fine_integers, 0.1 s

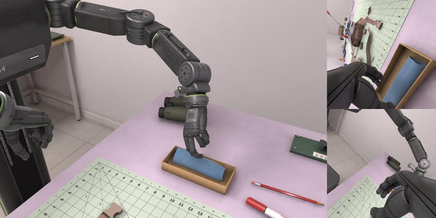R 461 -224 214, 0 0 -100, -6 100 0, 26, tips 13 20 105, 20 58 105, 6 59 105, -8 34 55, -18 32 50. L 689 102 73, 44 14 -89, 0 99 16, 40, tips 12 -13 104, 20 -66 105, 5 -66 105, -9 -33 55, -18 -33 50. Base. Camera 891 -463 560, -42 74 -52, 87 50 0
46077,-22447,21381,-991,31397,11,2611,1261,2001,10462,1957,5837,10518,579,5907,10545,-806,3377,5536,-1825,3244,4975,68879,10189,7344,550,26808,2127,4019,1219,-1298,10440,1983,-6570,10545,527,-6583,10526,-852,-3348,5530,-1805,-3314,4984,0,0,0

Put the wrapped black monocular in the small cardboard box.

46074,-22426,21386,-990,31398,10,2660,1269,2024,10462,1954,5849,10523,571,5957,10548,-814,3412,5465,-1811,3293,4922,68829,10289,8041,509,26865,1878,4048,1232,-1273,10441,1980,-6575,10543,522,-6612,10521,-855,-3350,5527,-1744,-3314,4939,2,-18,-1
